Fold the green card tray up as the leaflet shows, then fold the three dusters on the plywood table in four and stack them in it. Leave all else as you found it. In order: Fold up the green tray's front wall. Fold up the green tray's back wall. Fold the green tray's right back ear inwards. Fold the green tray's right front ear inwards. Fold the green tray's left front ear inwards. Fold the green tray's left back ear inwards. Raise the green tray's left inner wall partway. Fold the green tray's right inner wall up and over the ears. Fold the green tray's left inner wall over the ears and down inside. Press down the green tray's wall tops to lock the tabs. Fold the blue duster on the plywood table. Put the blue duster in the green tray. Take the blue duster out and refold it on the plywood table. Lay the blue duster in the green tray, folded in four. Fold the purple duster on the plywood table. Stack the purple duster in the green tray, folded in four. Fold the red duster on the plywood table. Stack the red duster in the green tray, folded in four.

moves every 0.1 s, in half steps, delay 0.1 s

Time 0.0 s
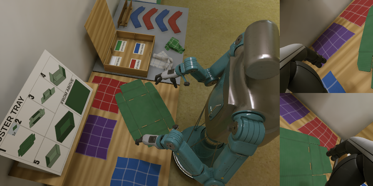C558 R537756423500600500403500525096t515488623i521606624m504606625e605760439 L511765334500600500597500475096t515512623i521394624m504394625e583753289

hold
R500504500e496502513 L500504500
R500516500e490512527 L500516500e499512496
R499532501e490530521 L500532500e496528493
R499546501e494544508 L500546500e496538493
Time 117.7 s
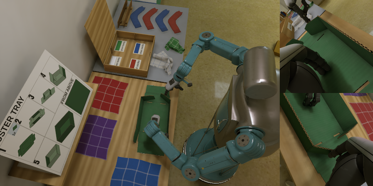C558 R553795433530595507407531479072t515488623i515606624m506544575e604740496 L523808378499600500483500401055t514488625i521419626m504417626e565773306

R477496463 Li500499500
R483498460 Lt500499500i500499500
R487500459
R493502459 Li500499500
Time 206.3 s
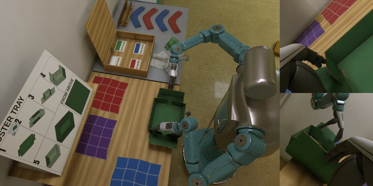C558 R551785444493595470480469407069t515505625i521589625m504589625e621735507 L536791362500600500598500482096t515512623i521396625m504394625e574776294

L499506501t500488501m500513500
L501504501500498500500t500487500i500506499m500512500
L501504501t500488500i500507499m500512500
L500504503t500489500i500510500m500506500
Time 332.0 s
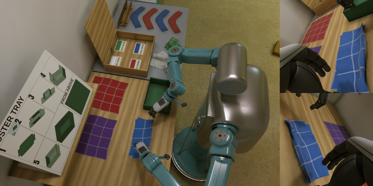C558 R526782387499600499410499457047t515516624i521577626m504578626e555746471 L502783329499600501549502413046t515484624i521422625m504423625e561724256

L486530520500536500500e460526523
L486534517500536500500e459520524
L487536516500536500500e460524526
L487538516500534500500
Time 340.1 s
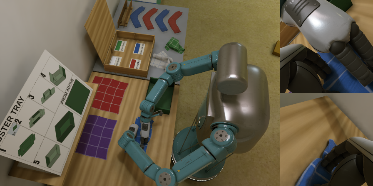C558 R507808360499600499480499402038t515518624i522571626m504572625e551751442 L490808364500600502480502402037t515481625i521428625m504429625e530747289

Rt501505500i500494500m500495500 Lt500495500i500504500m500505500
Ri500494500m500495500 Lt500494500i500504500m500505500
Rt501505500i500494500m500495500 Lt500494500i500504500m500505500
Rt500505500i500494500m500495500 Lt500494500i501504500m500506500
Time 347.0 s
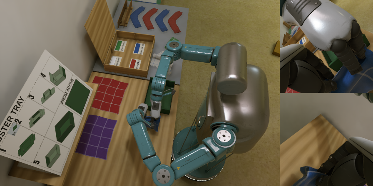C558 R521772375500600499479499402000t514534625i522547624m502549625e549730466 L503772378500600502478502402000t516462624i521447626m505448625e524733291

hold
hold
hold
R513504510 L509502511
R525506523e510498530 L521504524e494496508
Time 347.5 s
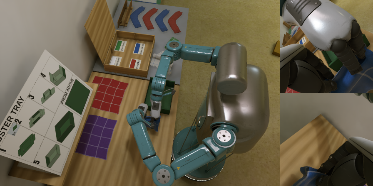C558 R521772375499600499479499402000t514534625i522547624m502549625e549730466 L504772379500600502478502402000t516462624i521447626m505448625e524733291

R530508530e514498537 L527506530
R528506531 L527504530
R527506530 L524504530
R523506531 L521504532
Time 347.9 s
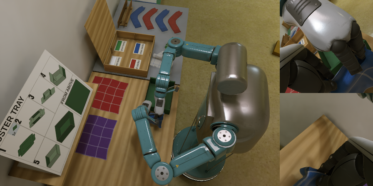C558 R527773381499600499479499402000t514534625i522547625m502549625e551730473 L510773384500600502478502402000t516462624i521447626m505448625e523733293

R520504534 L517504534
R517502534 L516502535
R516502535 L513500538
R514502537 L511500537
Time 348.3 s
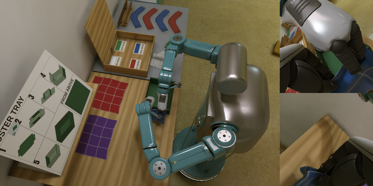C558 R531774388499600499479499402000t514534625i522547625m502549625e555731480 L514773392500600502478502402000t516462624i521447626m505448625e521734298

R513500538 L510502538
R513500538 L511500540
R513500538 L511500540
R511502540 L510500538
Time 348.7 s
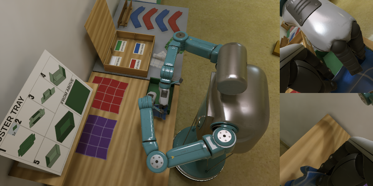C558 R534774396499600499479499402000t514534625i522547625m502549625e560731487 L516773400500600502478502402000t516462624i521447626m505448625e519734305

R510502538 L507500538
R510502538 L507500538
R511502537 L509502537e492494534
R510504535e527496530 L509506537
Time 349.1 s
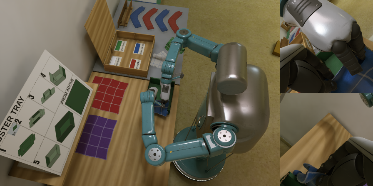C558 R536774403499600499479499402000t514534625i522547625m502549625e566732494 L518773407500600502478502402000t516462624i521447626m505448625e517735313

R510510535e528496528 L507510535
R510514535 L507512535
R510518535 L507516535
R507520535 L506520537
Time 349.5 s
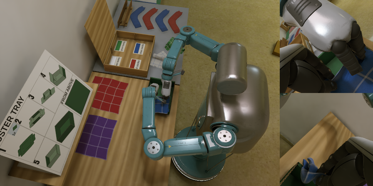C558 R538776412499600499479499402000t514534625i522547625m502549625e572732500 L520776415500600502478502402000t516462624i521447626m505448625e516735320

R507522535 L504522535
R507522533 L504522533
R506514520 L503514520
R501506507
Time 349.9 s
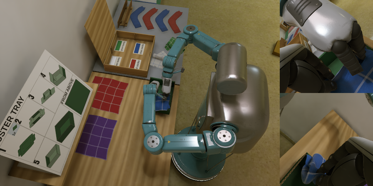C558 R539780419499600499479499402000t514534625i522547625m502549625e579733504 L522780422500600502478502402000t516462624i521447626m505448625e517737327

hold
hold
hold
hold
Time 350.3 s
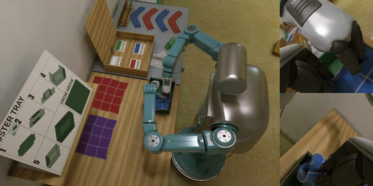C558 R539781419500600499479499402000t514534625i522547625m502549625e579733505 L522780423500600502478502402000t516462624i521447626m505448625e517737328

hold
hold
hold
hold
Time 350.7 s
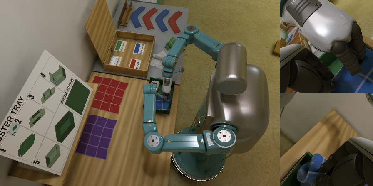C558 R539781419500600499479499402000t514534625i522547625m502549625e579733505 L522780423500600502478502402000t516462624i521447626m505448625e517737328

hold
hold
hold
hold
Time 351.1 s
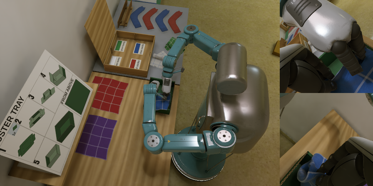C558 R539781419500600499479499402000t514534625i522547625m502549625e579733505 L522780423500600502478502402000t516462624i521447626m505448625e517737328

hold
R501512507 L500512506
R504522516 L503522514
R506528520 L503528520
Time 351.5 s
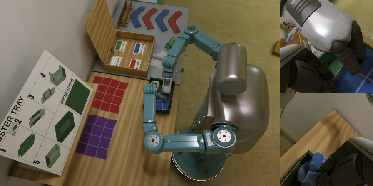C558 R539782420500600499479499402000t514534625i522547625m502549625e580734505 L522782424500600502478502402000t516462624i521447626m505448625e517738328

R506526520 L503526520
R504526518 L501526518
R504528518 L501526518
R504528518 L501526518
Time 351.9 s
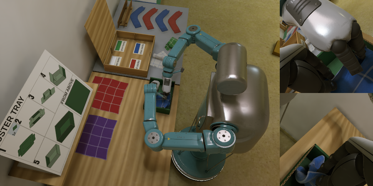C558 R540787424500600499479499402000t514534625i522547625m502549625e584736507 L523787428500600502478502402000t516462624i521447626m505448625e518741332

R506528520 L504526518
R506528520 L504526518
R506528520 L501528518
R503528520 L501528518
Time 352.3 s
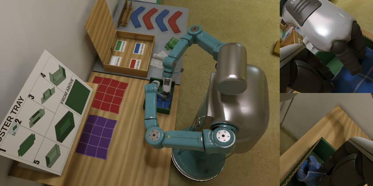C558 R541793428500600499479499402000t514534625i522547625m502549625e588738508 L524793432500600502478502402000t516462624i521447626m505448625e519744336

R503528520 L501526518
R504528518 L504526518
R506526520 L503526520
R506528520 L503526520
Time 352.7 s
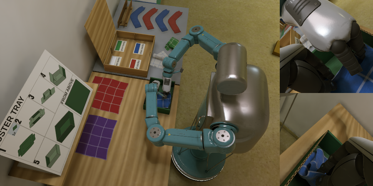C558 R542799432500600499479499402000t514534625i522547625m502549625e591739509 L525799436500600502478502402000t516462624i521447626m505448625e521747340

R506528523500500500500 L503524520e507504521
R506524523 L504522521
R506520525 L504520524
R507518527 L504516527
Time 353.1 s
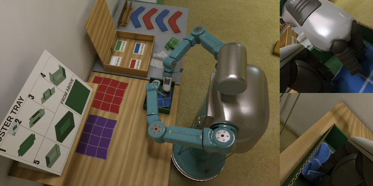C558 R543804437499600498479498402000t514534625i522547625m502549625e595740510 L526804440500600502478502402000t516462624i521447626m505448625e523748345

R506514528 L504512527
R504508518 L503506517
L501504507
hold
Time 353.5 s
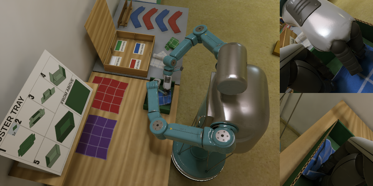C558 R544806441499600498479498402000t514534625i522547625m502549625e598740512 L527806445500600502478502402000t516462624i521447626m505448625e525749350

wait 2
R500500500t504529488i497485492m502492495 L499498499t502475489i499518492m500508496
R500496500t503515495i499500499m502503499 L499496499t500489495i500505497m499498498
Rt502497499i500515501m501514500 Lt499507499i501486501m499489500
Rt501490500i500520501m501515500 L499498501t499513500i502488499m499484500
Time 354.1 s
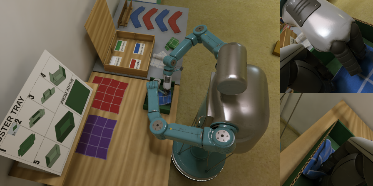C558 R544806441500600499479499402000t514534625i522549625m502551625e598740512 L527805445500600502478502402000t516462624i519447626m505448625e525749350

R500498500t501487501i499519500m502515500 L499496501t499516501i501484499m500484500
R500496500t500491500m501509500 Lt500510501i500492499m500491500
Rt500497500i500504500 L500496500i500496500m500497500
R500498500m500501500 Lt500500501m500501500
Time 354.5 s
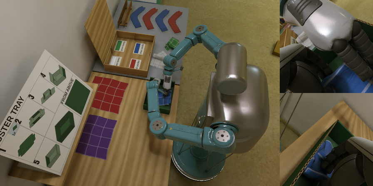C558 R544805441500600499479499402029t515525625i521569625m504568625e598740512 L526805445500600502478502402030t515475624i521431625m504430625e525749350

R500492500i500499500 L500492500t500499500
R500486500e497488503 L501486499t500499500
R500476500 L501476499
R500468500 L500468500
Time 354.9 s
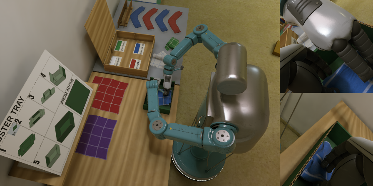C558 R544803441499600499479499402030t515524624i521569625m504569625e598739512 L527803445500600502478502402029t515475625i521431625m504431625e525748350

R500460500 L501460501
R500454500 L501456501
R500452500 L500452500
R499450499 L499450499
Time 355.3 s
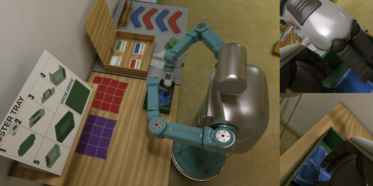C558 R544795441500600499478499402030t515524624i521569625m504569625e599735513 L527795445500600502478502402029t515475625i521431625m504431625e523745350

R499454496 L494452497e490468499
R500458494 L492458494
R500476494 L494474497
R499492499
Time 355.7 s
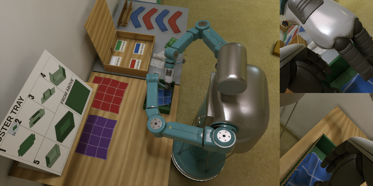C558 R544786441499600499479499402030t515524624i521569625m504569625e599732514 L526786444500600502478502402029t515475625i521431625m504431625e521739349

hold
hold
hold
L477496472500496500500t500506500i500494501m500494501
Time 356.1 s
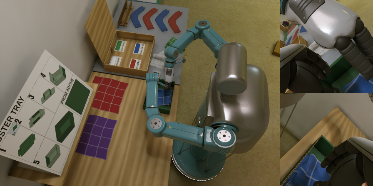C558 R544784440500600499479499402030t515524624i521569625m504569625e598732514 L525784444500600502478502402029t515475625i521431625m504431625e521738349

L456492445500494500500t500509500i500492501m500492501
L446492432500492500500i500493500m500493500
L448494436500488500500t500504500
L448498436500480500500
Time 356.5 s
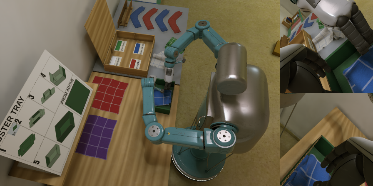C558 R544784440500600499479499402030t515524624i521569625m504569625e598732514 L517782433500600502483502401044t515483625i521423626m504424625e518738340

L446500435499472499500
L446502435499468499500e496492436
L448504436500468500500e498492436
L445506436500468500500
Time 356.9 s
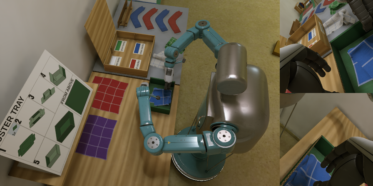C558 R544784440500600499479499402030t515524624i521569625m504569625e598732514 L505783420500600502503502400046t515484625i521423625m504423625e517738326

L445508436500466500500
L445506436500466500500
L445508436500468500500
L445508436500468500500
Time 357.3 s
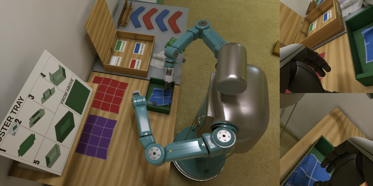C558 R544784440500600499479499402030t515524624i521569625m504569625e598732514 L493784406500600502527502404046t515484625i521423625m504423625e518738314

L445508439499468501500
L445510439499468501500
L443512441500466500500e508494469
L443512441500464500500
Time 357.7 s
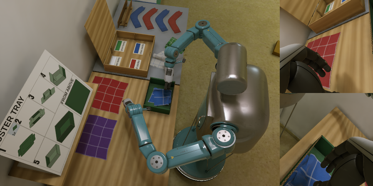C558 R544784440500600499479499402030t515524624i521569625m504569625e598732514 L481786393499600502549502413046t515484625i521423625m504423625e520738305

L443510441500464500500
L443514441500464500500
L440516441500464500500
L440520441499462501500
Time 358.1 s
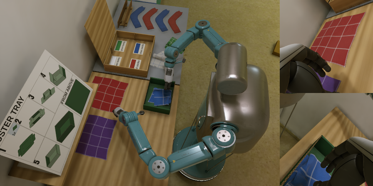C558 R544784440500600499479499402030t515524624i521569625m504569625e598732514 L471788382499600502568502427046t515484625i521423625m504423625e522738300

L442524442499462501500
L443526446500462500500
L443528449500462500500
L446532455499464501500
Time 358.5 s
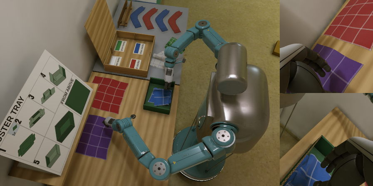C558 R544784440500600499479499402030t515524624i521569625m504569625e598732514 L457794369499600501587502452046t515484625i521423625m504423625e522740298

L449536460499464501500e494508520
L452546469500468500500
L456552476500476500500
L475538486499486501500
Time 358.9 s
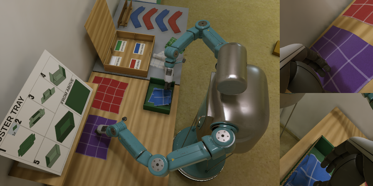C558 R544784440500600499479499402030t515524624i521569625m504569625e598732514 L446803361499600501597501474046t515484625i521423625m504423625e521742303

hold
hold
hold
hold
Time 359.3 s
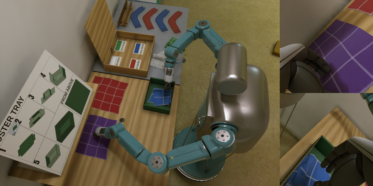C558 R544784440500600499479499402030t515524624i521569625m504569625e598732514 L444806360498600500598502478046t515484625i521423625m504423625e521744306

R480502492500502500500t500497500i500503500m500503500
R462504485
R453506482500504500500
R456510482
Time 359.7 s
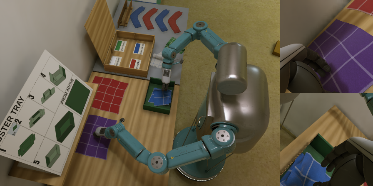C558 R540785439500600499478499403034t515522624i521571625m504571625e595733512 L444806360498600500598502478046t515484625i521423625m504423625e521744306

R460512483500504500500 L500500500
R462516485
R463518486500504500500e469504483
R467518487
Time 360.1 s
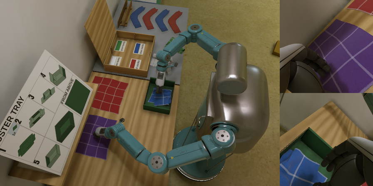C558 R530788435500600499475499403036t515521624i521572625m504572625e587735508 L444806360498600500598502478046t515484625i521423625m504423625e521744306

R470520487501502501500
R472524489501502501500
R475530489
R476536490499502501500
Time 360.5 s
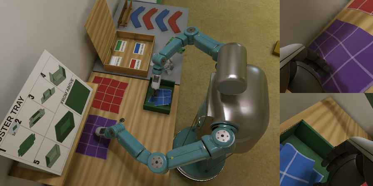C558 R524793432500600499473499404036t515521624i521572625m504572625e581737505 L444806360498600500598502478046t515484625i521423625m504423625e521744306

R480542492
R482542493500502500500
R490528496
hold
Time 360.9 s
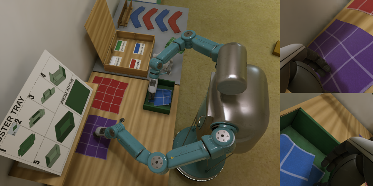C558 R520801431500600499472499404036t515521624i521572625m504572625e577741501 L444806360498600500598502478046t515484625i521423625m504423625e521744306

R500500500
hold
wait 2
R499512501500496500500
R497524503500494500500
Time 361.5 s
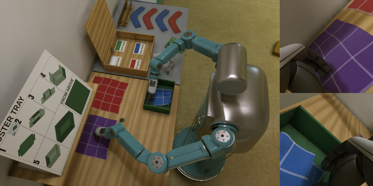C558 R520802431500600499472499404036t515521624i521572625m504572625e577742501 L444806360498600500598502478046t515484625i521423625m504423625e521744306

R499528501
R500522500
R500516500
R500512500
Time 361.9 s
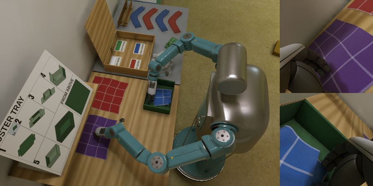C558 R519806431500600499475499403036t515521624i521572625m504572625e577745499 L444806360498600500598502478046t515484625i521423625m504423625e521744306

R500508500
R500506500
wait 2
R500506500499498501500t500506500i500495500m500496500
hold
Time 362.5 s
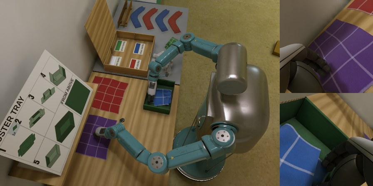C558 R519807431500600499474499403036t515521624i521572625m504572625e577745499 L444806360498600500598502478046t515484625i521423625m504423625e521744306

Ri500495500m500496500
Rt500501500i500495500m500496500
Ri500495500m500496500
Ri500495500m500496500
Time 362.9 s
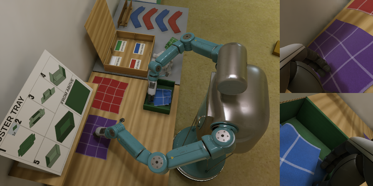C558 R519807431499600499475499403029t516524625i521567625m504568625e577745499 L444806360498600500598502478046t515484625i521423625m504423625e521744306

Ri500495500m500496500
Ri500495500m500496500
Ri500495500m500495500
Ri500494500m500495500
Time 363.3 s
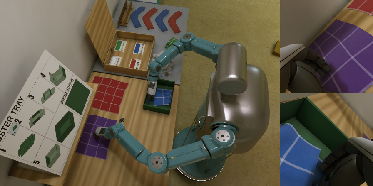C558 R519807431499600499475499403023t516523625i521560626m504562625e577745499 L444806360498600500598502478046t515484625i521423625m504423625e521744306

Ri500494500m500495500
Ri500494500m500495500
Ri500494499m500495500
Ri500494499m500495500
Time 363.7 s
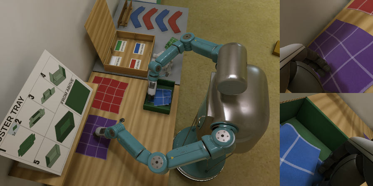C558 R519807431499600499475499403017t516523625i521553626m504556625e577745499 L444806360498600500598502478046t515484625i521423625m504423625e521744306

Ri500495499m500495500
Rm500495500
Rm500495500
Rt500514497i499495498m500497498
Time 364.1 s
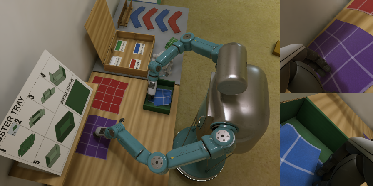C558 R519807431499600499475499403012t516523625i521548625m504551625e577745499 L444806360498600500598502478046t515484625i521423625m504423625e521744306

Rt501526493i498488494m500494496
Rt503534489i498484491m501492495
Rt503526490
Ri497487493m500495498
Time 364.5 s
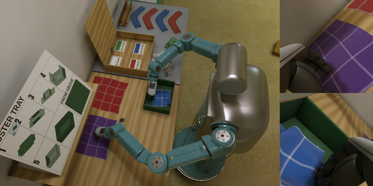C558 R519808431499600499475499403000t514535622i521542623m505544622e577745499 L444806360498600500598502478046t515484625i521423625m504423625e521744306

Rt504521491m499495498
Rt504522491m500495498
hold
hold
